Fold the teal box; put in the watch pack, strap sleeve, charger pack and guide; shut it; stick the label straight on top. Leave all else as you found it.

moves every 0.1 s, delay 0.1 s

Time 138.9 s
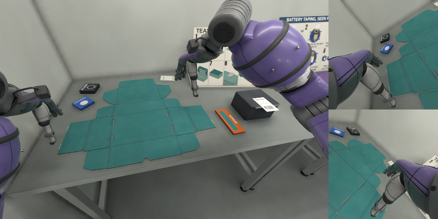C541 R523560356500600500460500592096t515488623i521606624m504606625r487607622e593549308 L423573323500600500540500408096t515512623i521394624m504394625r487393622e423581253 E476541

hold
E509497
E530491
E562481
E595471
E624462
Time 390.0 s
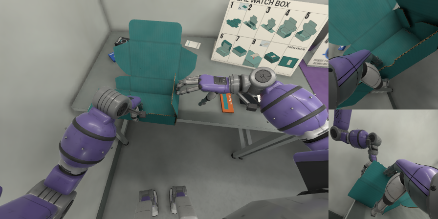C560 R528606327443582507419443511096t515488623i521604625m504606625r487607621e606579258 L475628318497598482485481403055t518464623i521394624m504392625r487393621e431600246 E494560

hold
R497501499
R493502498
R492502498501500500500
R492502498
R492502499m500501500
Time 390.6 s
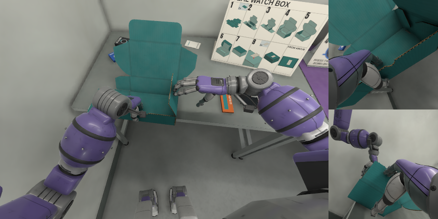C560 R525607326443582508419443511096t515488623i521604625m504606625r487607621e605580257 L475628318497598482485481403055t518464623i521394624m504392625r487393621e431600246 E494560

R492503501
R492503502
R492503503m500502500
R492503503
R493505502
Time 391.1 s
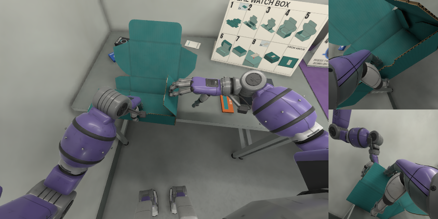C560 R521608326443582508419443511096t515488623i521604625m504605625r487607621e603581258 L475628318496598482485481403055t518464623i521394624m504392625r487393621e431600246 E494560

R493506501
R493505501m500502499
R494504501
R495505502
R495506502m500502500
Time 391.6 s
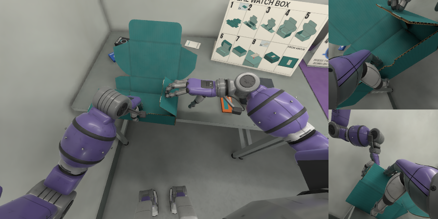C560 R518610327443582508419442511096t515488623i521604625m504606625r487607621e601583259 L475628318496598482485481403055t518464623i521394624m504392625r487393621e431600246 E494560

R495506502
hold
R498502501
hold
Rm499500501
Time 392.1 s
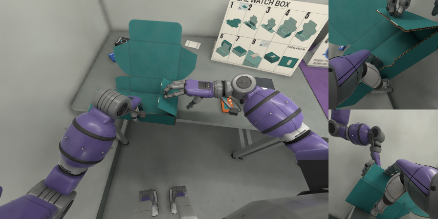C560 R517612327443582508419442511096t515488623i521604625m504607625r487607621e600584260 L475628318497598482485481403055t518464623i521394624m504392625r487393621e431600246 E494560

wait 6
Rm500499500
hold
hold
hold
hold
Rm501499500
hold
Rm501498500
hold
hold
hold
hold
hold
Rm500498501
hold
hold
hold
hold
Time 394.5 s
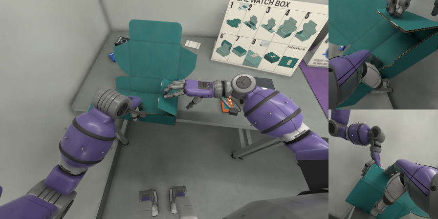C560 R517612327443582508419442511096t515488623i521604625m504607625r487607621e600584260 L475628318497598482485481403055t518464623i521394624m504392625r487393621e431600246 E494560

R500502501500501499500m500497500
R500504501
R500505501
R500506501499500500500
hold
R499502501499500499500
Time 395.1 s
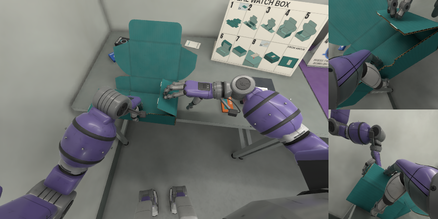C560 R517613327443582508419442512096t515488623i521604625m504607625r487607621e599585259 L475628318497598482485481403055t518464623i521394624m504392625r487393621e431600246 E494560

hold
Rm499496501
Lt499503501m500500501
Lt498518500m500501500
Lt496528501m500500501
Lt495531502m500499500
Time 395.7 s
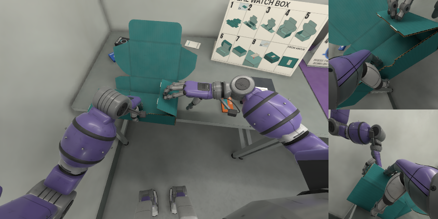C560 R517613327443582508419443512096t515488623i521604625m504607625r487607621e599585259 L475628319497598482485482403059t517468624i521394624m504393625r487393621e431600246 E494560

Rm500496501
R500501501 Lt498514500
Lt498513498
hold
hold
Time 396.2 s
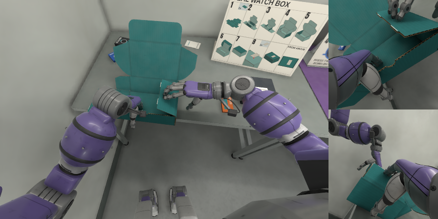C560 R517613327443582508419443512096t515488623i521604625m504607625r487607621e599585259 L475628319497598481485481403093t512502625i521394624m504393624r487393621e432600246 E494560

hold
hold
hold
Rm499496501
Rm499496502
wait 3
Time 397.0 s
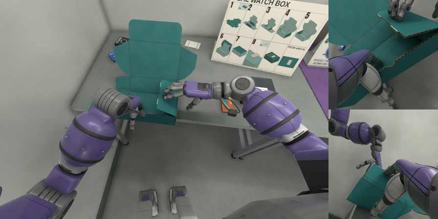C560 R517613327443582508419443512096t515488623i521604625m504605625r487607621e599585259 L475628319497598481485481403096t511508624i521394624m504393624r487393621e432600246 E494560

hold
Rm500497500
hold
hold
hold
hold
Rm500496500
hold
hold
Rm500497500
hold
Rm500498500
hold
hold
Rm500498501
hold
Rm500499501
hold
hold
hold
hold
hold
Rm499500500
hold
hold
hold
hold
hold
hold
hold
hold
Rm500501500
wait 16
L499489500499500500500
L499477500500500500500
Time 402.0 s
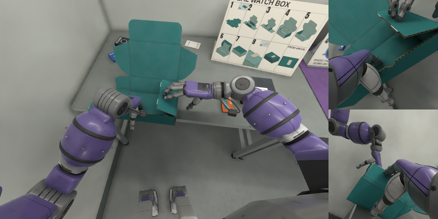C560 R517613327444582508419443512096t515488623i521604625m504606625r487607621e599584259 L474627318496598481485481403096t511508624i521394624m504392624r487393621e432600246 E494560

Rm501500501 L500470501501499499500t500501500
L500469501502499499500t500502499
L501467505505500499500t500502499
L502467508508500499500
L502466509509500499500t500502500
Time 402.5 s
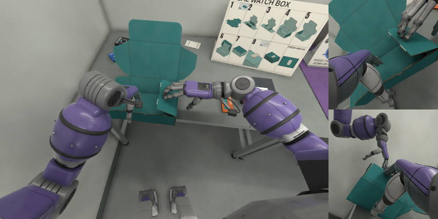C560 R517613327444582508419443512096t515488623i521604625m504607626r487607621e599584259 L475611320498599488486488402096t511510623i521394624m504392625r487393621e432599251 E494560

L501466510509500499500
Rm500500499 L502468514507500499500
L504468518506500499500
L504470520506500499500
R500501500m500499500 L503471521506500499500
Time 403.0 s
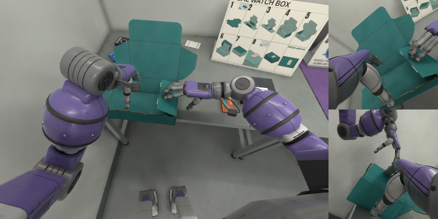C560 R517613327444582508419443512096t515488623i521604625m504607625r487607621e599584259 L476593328500600502486502401096t511512623i521394624m504392625r487393621e434596261 E494560

L503471521505500499500
L503470522506500499500
L503471521506500500500e495481526
Rm499498501 L503471522506500500500e492478527
L504475525504500499500
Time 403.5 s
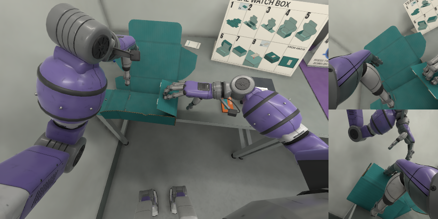C560 R517613327444582508419443512096t515488623i521604625m504607625r487607621e599584259 L478575341501599514486514402096t511512623i521394624m504392625r487393621e436586278 E494560

L506478529502500499500e501478525
L506479531502500500500e496474525
L505480532502500500500
Rm500498500 L505483531502500499500e498476521
L506483531
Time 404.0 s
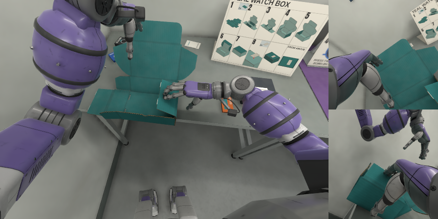C560 R517614327444582508419443512096t515488623i521604625m504607625r487607621e599585259 L482564358502599517486517402096t511512623i521394624m504392625r487393621e436573291 E494560

Rm500497500 L505491532e500477516
L505498532499500500500e498477513
L503502532498500500500e498477512
Rm500498501 L503504530498500500500e499479511
L502512524498500500500
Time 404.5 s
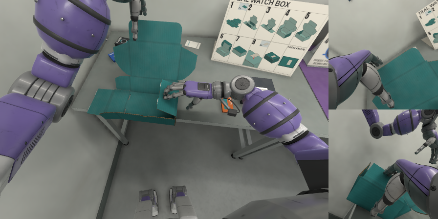C560 R517614327444582508419443512096t515488623i521604625m504606625r487607621e599585259 L484562374502599514486514402096t511512623i521394624m504392625r487393621e436561299 E494560

L501522517497500500500
L501530506
L500530496
L499519495
hold
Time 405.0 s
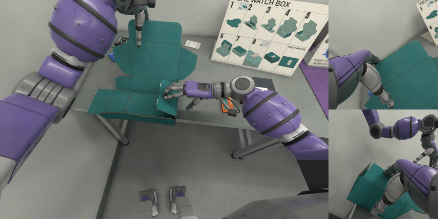C560 R517614327444582508419443512096t515488623i521604625m504606625r487607621e599585259 L485574377502599511486512402096t511512623i521394624m504392625r487393621e437564298 E494560

Rm501498500 L500501500
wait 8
Rm500499501
hold
hold
hold
hold
hold
hold
hold
Rm500500499
hold
hold
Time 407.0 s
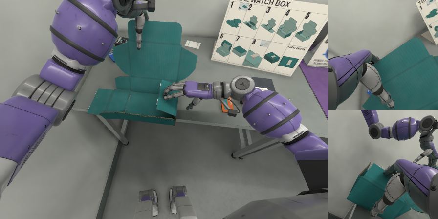C560 R517614327444582508419443512096t515488623i521604625m504606625r487607621e599585259 L485575377502599512486512402096t511512623i521394624m504392625r487393621e437565297 E494560

hold
hold
hold
Rm500500501
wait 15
Rm501500499
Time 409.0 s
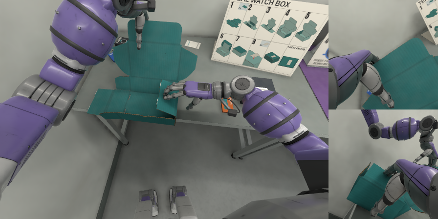C560 R517614327444582508419443512096t515488623i521604625m504606626r487607621e599585259 L485575377502599512486512402096t511512623i521394624m504392625r487393621e437565297 E494560

hold
hold
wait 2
Rm500500501
hold
hold
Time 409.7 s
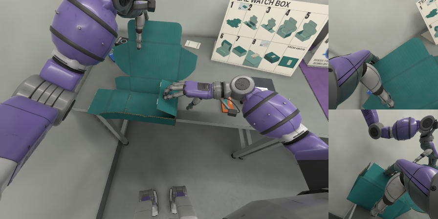C560 R517614327444582508419443512096t515488623i521604625m505607625r487607621e599585259 L485575377502599512486512402096t511512623i521394624m504392625r487393621e437565297 E494560

hold
Rm499499500
L500500499
L499496494501500500500
L499492490503500500500
L499492489503500500500e491502496
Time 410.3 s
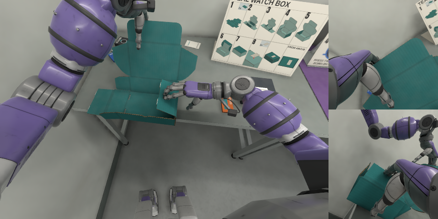C560 R517614327444582508419443512096t515488623i521604625m504607625r487607621e599585259 L484574376502599513486513402096t511512623i521394624m504392625r487393621e436565297 E494560

Rm500499501 L498494489502500500500
L498496489501500500500
L499497489501500500500
L499497489501500500500
L498497489501500500500
